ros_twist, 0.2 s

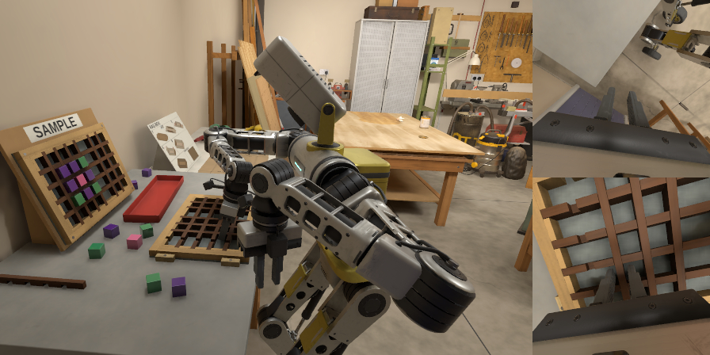R 323 -39 23, 25 -5 -97, -22 -97 0, 23. L 249 329 131, 0 -1 -100, -98 -22 0, 23. Base. Camera 349 851 536, -16 -92 -35, -99 16 3

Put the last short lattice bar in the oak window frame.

right_twist: {linear: {x: 0.000, y: -0.003, z: 0.035}, angular: {x: 0.00, y: 0.00, z: 0.00}}
right_gripper: {position: 0.023}
left_twist: {linear: {x: 0.000, y: 0.000, z: 0.000}, angular: {x: 0.00, y: 0.00, z: 0.00}}
left_gripper: {position: 0.023}
cmd_vel: {linear: {x: 0.000, y: 0.000}, angular: {z: 0.00}}
